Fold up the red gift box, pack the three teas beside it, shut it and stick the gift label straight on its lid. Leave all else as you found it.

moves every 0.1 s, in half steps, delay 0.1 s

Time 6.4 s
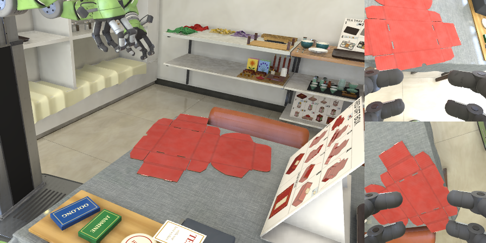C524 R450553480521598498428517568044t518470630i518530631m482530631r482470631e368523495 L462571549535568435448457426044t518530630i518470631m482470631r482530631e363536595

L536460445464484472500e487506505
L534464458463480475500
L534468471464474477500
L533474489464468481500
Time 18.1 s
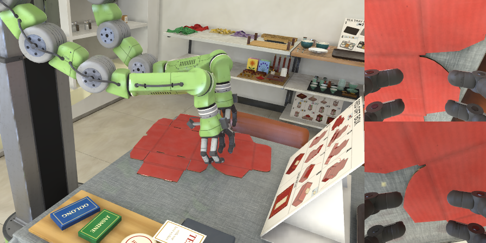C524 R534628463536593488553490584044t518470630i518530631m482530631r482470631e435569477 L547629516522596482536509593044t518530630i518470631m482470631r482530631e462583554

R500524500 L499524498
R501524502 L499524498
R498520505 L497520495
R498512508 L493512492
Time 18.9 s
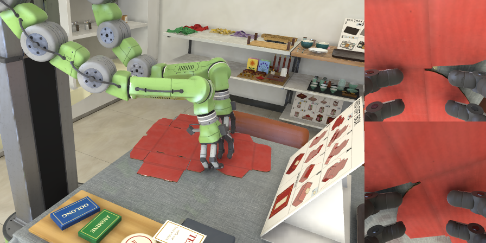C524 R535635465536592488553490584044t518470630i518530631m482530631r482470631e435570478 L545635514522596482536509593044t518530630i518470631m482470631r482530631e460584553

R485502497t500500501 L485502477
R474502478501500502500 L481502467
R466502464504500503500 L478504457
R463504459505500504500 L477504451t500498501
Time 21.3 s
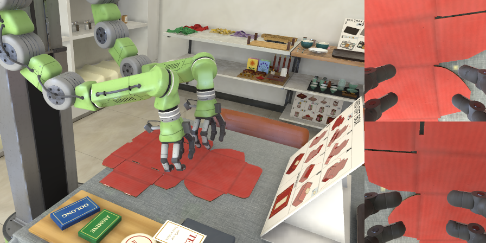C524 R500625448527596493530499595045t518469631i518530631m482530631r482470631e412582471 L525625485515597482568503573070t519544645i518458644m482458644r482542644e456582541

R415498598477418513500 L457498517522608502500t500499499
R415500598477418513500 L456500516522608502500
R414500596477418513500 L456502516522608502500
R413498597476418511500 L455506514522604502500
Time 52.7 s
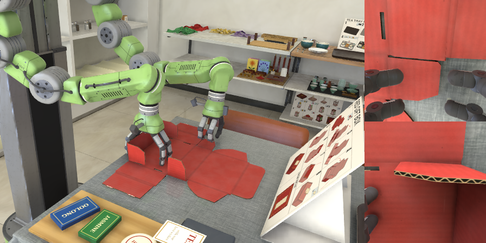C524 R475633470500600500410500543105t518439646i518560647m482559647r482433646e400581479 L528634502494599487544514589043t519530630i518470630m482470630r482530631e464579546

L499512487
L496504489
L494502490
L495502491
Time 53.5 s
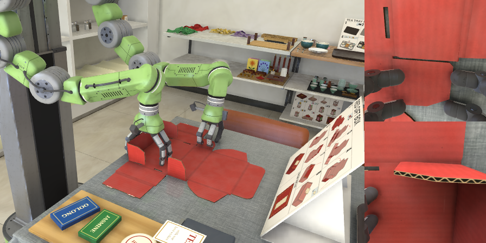C524 R475633470500600500410500543105t518439646i518560647m482559647r482433646e400581479 L528636499494599488544514589044t519533631i518473629m482473629r482527630e464579544

L497488495490500506500i500501500m500501500r500497499
L497484495490500506500t500497500i500499501m500499501r500499500
L496482493490500506500t500496499i500494502m500494502r500505502
L495480491491500505500t500495498
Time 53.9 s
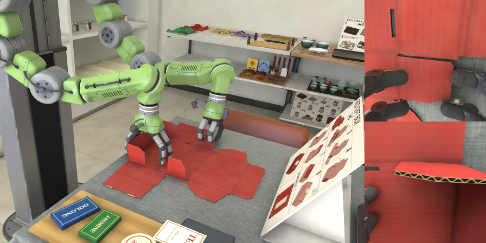C524 R475633470500600500410500543105t518439646i518560647m482559647r482433646e400581479 L528633499490598481544521587043t519534632i518475629m482475629r482525629e465579545

L493478488493500504500t500494497i500496501m500496501
L491478484493500504500t500493497
L490478483t500491497
L486480480t500490497
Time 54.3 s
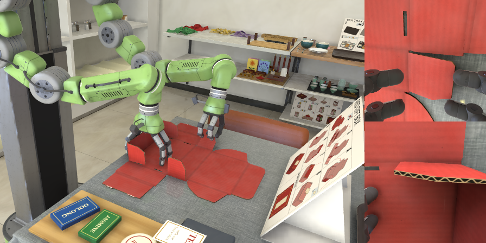C524 R475633470500600500410500544105t518439646i518560647m482559647r482433646e400581479 L527629497488596476544526586049t519535631i518470630m482470630r482530631e466578546

L486480480t500490497
L493482492t500490498
L500486509t500491500
L508512526
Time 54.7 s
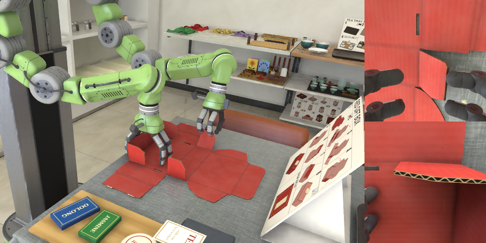C524 R475633470500600500410500544105t518439646i518560647m482559647r482433646e400581479 L526624496488596476544527586040t519526628i518470630m482470630r482530631e466577545

L511536533500498500500t500503502
L507556528t500506502
L502556515502500499500t500506502
L493538499
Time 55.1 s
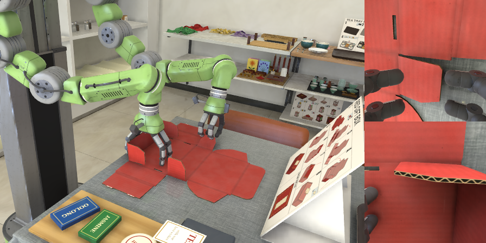C524 R475633470500600500410500544105t518439646i518560647m482559647r482433646e400581479 L528632502488596476543527586041t519528630i518470630m482470630r482530631e466579548

L487514485
L484500475
L482498469
L485482474
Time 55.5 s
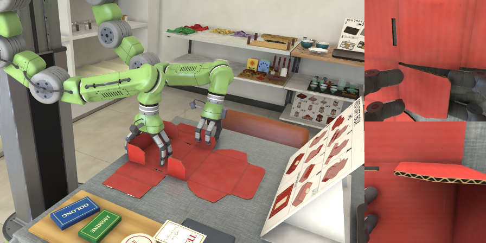C524 R475633470500600500410500544105t518438646i518560647m482559647r482433646e400581479 L525635498488597477544526586043t519530631i518470630m482470630r482530631e464581547

L490464478
L487456473
L481460462
L478468457502500499500
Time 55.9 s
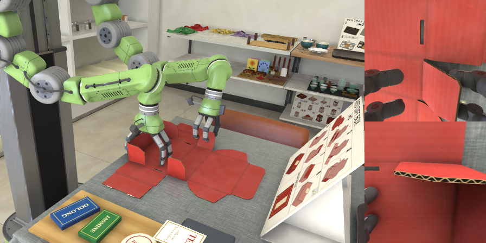C524 R475633470500600500410500544105t518439646i518560647m482559647r482433646e400581479 L522628493489597477544526586044t519530631i518470630m482470630r482530631e463580545

L478480453503500498500
L475494452506500499500t500500499
L474506450508500498500r500500499
L476518454509500495500
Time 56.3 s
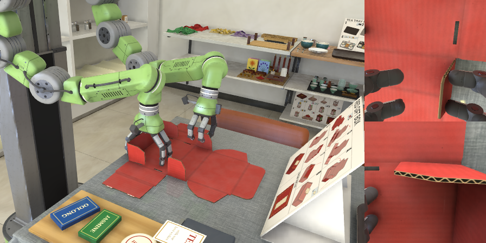C524 R475633470500600500410500544105t518439646i518560647m482559647r482433646e400581479 L517625483490597480544523587044t519531631i518470630m482470630r482530631e462578540

L478528457509500495500
L483536466509500495500t500499500
L488536475507500496500
L491534484505500497500
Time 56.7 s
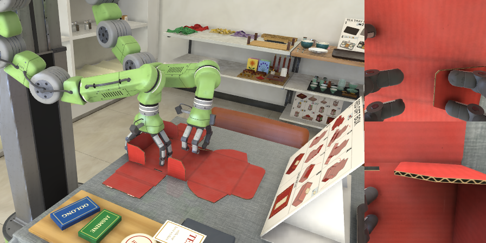C524 R475633470500600500410500543105t518439646i518560647m482559647r482433646e400581479 L514631475493599487544515588044t519530630i518470630m482470630r482530630e461577534

L495528491503500498500r500499501
L498518497
L497510499
L502488508497500502500t500501502
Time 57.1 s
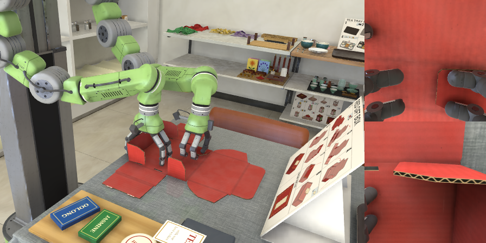C524 R475633470500600500410500543106t518438646i518560647m482559647r482432646e400581479 L513634474495599489544512589043t519529629i518470630m482470630r482530629e460577532

L508466518493500504500r500500503
L519454533
L521460541
L513478527r500500499
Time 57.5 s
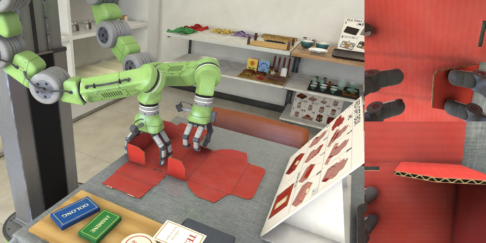C524 R475633470500600500410500543105t518438646i518560647m482559647r482433646e400581479 L515627479494599486544516588044t519530631i518470630m482470630r482530632e460578535

hold
Lt500499499
hold
L500500500
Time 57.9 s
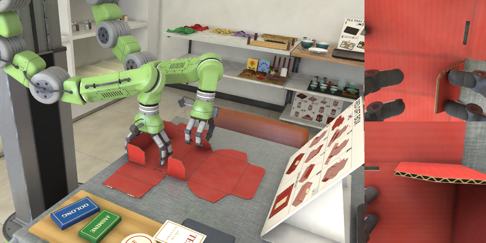C524 R475633470500600500410500543106t518438646i518560647m482559647r482433646e400581479 L516626481493599486544516588044t519530631i518470630m482470630r482530631e461577537

hold
L501498511504500500500t500505504i500494505m500494505r500506505
L501494527508500498500t500508509i500488512m500488512r500512512
L499490539510500494500t500512514i500491512m500491512r500509512
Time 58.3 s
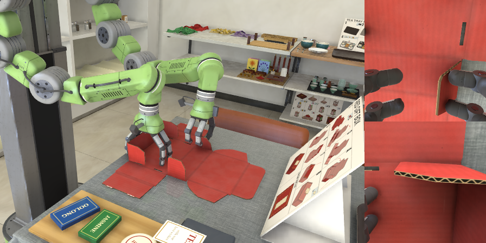C524 R475633470500600500410500543106t518438646i518560647m482559647r482433646e400581479 L517625483494599488544514589049t519532633i518467633m482467633r482533633e461577537

L498490542512500493500i500492509m500492509r500508509
L500490541515500494500t500505506m500497505
L502490540515500494500i500498502
L501492530511500496500m500500501r500500501
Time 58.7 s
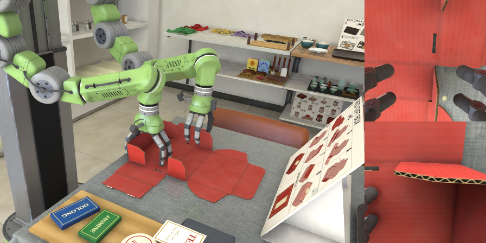C524 R475633470500600500410500543106t518438646i518560647m482559647r482433646e400581479 L517623491498600495545505589069t519542645i518457644m482457644r482543644e459578539

L501498513
hold
L500500500
hold
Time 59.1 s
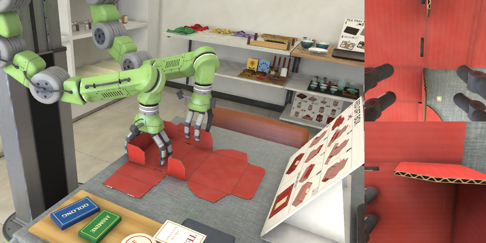C524 R475633470500600500410500543106t518438646i518560647m482559647r482433646e400581479 L517622495500600500545500589070t519543645i518457645m482457645r482543645e458578540

L500500500t500501501i500502502m500502501r500498501
Lt500482501i500512502m500512502r500488502
Lm500509503r500491503
Li500514500m500510502r500490502
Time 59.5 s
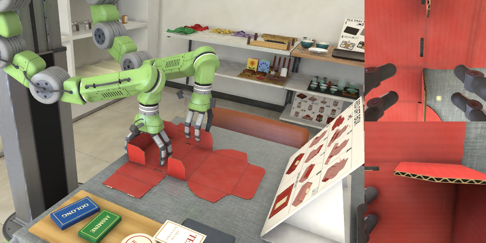C524 R475633470500600500410500543106t518438646i518560647m482559647r482433646e400581479 L517622495500600500545500589056t519535647i518462647m482462647r482538647e458578540

Li500511500m500512501r500488501
Lm500513500r500487500
Lm500513499r500487499
Lm500513499r500487499
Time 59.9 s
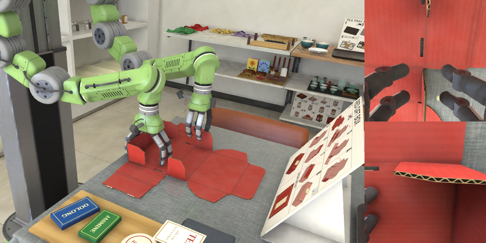C524 R475633470500600500410500543106t518438646i518560647m482559647r482433646e400581479 L517622495500600500545500589035t519525647i518474647m482476648r482524648e458578540

Lm500511499r500489499
Lm500508499r500492499
hold
hold
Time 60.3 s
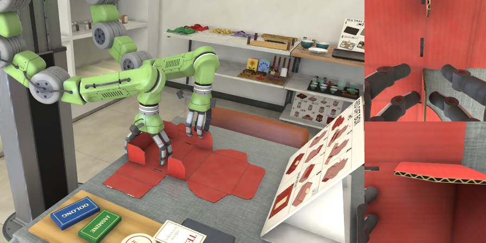C524 R475633470500600500410500543106t518438646i518560647m482559647r482433646e400581479 L517622495500600500545500589034t519525646i518475647m482487647r482512647e458578540

Lm500511495r500489495
Lm500518492r500482492
Lm500517491r500483491
Lm500517491r500483491
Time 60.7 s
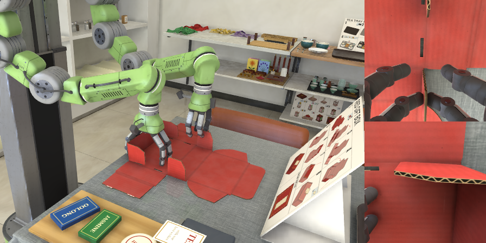C524 R475633470500600500410500543106t518438646i518560647m482559647r482433646e400581479 L517622495500600500545500589033t519525646i518475647m482493645r482507645e458578540

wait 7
L500498500
hold
hold
L493496504499500498500
L485494506
L476494511498500497500
L471496514498500497500
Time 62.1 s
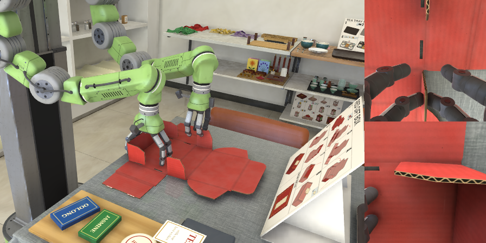C524 R475633470500600500410500543105t518439646i518560647m482559647r482433646e400581479 L515622496500600500545500589033t519525646i518475647m482493645r482507645e456579541

L468498516498500497500
L468502516498500497500
L465510515498500497500
L465518515499500498500
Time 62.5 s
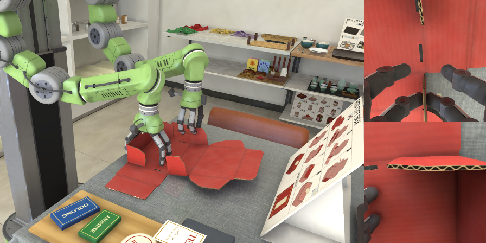C524 R475633470500600500410500543105t519439647i518560647m482559647r482436647e400581479 L510622499504600498545500589033t519525646i518475647m482493645r482507645e450582546

L467526514499500498500
L468534513
L475538512503500501500
L480540509501500502500m500515493
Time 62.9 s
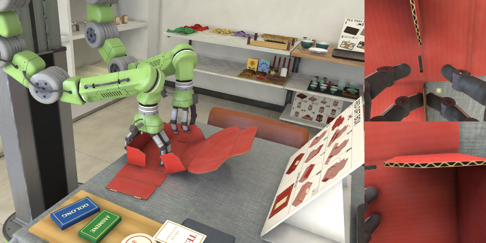C524 R475633470500600501410500543105t519438647i518560647m482559647r482436647e400581479 L504623501508600496545500589033t519525646i518475647m482494643r482507644e443586550

L484540509
L490538506502500503500
hold
hold
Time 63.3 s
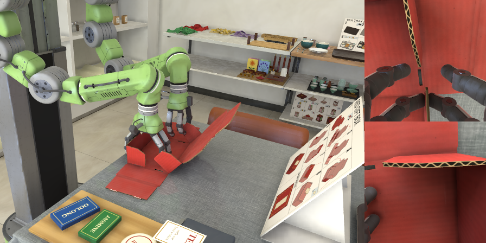C524 R475633470500600501410500543107t519437646i518560647m482559647r482435646e400581479 L501627503510599495544500590033t519525646i518475647m482495642r482508644e439589553

hold
L502510499
L505502497
L510500494505502509500
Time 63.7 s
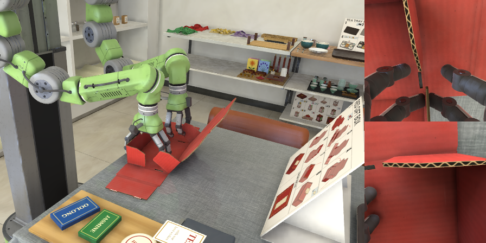C524 R475633470500600501410500543107t519437646i518560647m482559647r482435646e400581479 L500627503510599495544500590033t519525646i518475647m482495642r482508644e439589553

L515500494508500514500
L518502492511500519500
L524502489511500524500
L524502486512500525500
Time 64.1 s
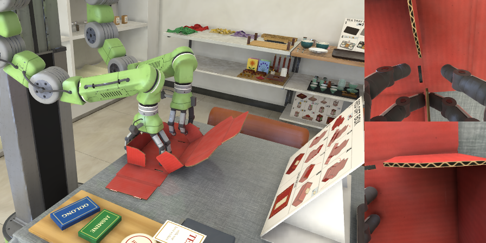C524 R475633470500600501410500543106t519438647i518560647m482559647r482435647e400581479 L503625502502600499545500589033t519525646i518475647m482495642r482508644e445585549

L524502486513500527500
Re512500498 L524502489513500527500e557440463
L520502491514500524500
L513504495510502517500
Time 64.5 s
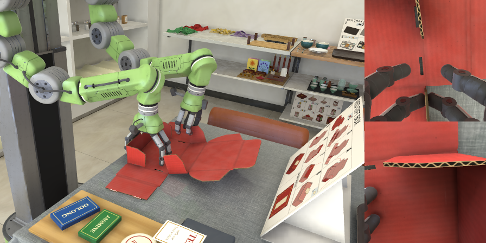C524 R475633470500600501410500543106t519438647i518560647m482559647r482435647e400582479 L507623500485599507544500590033t519525646i518475647m482495643r482508644e457574541

L505504497504502511500
L502504499503500505500
L502504499502500503500
hold
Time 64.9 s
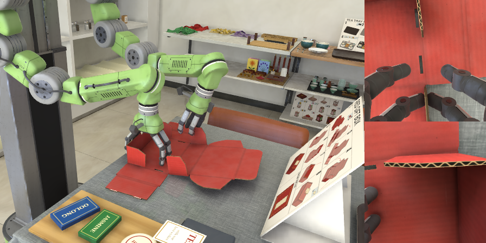C524 R475633470500600501410500543105t519438647i518560647m482559647r482436647e400582479 L509623499476596512545500589033t519525646i518475647m482495643r482508645e462568537

hold
Lm500493502r500501499
Lm500490501r500508499
Lm500491499
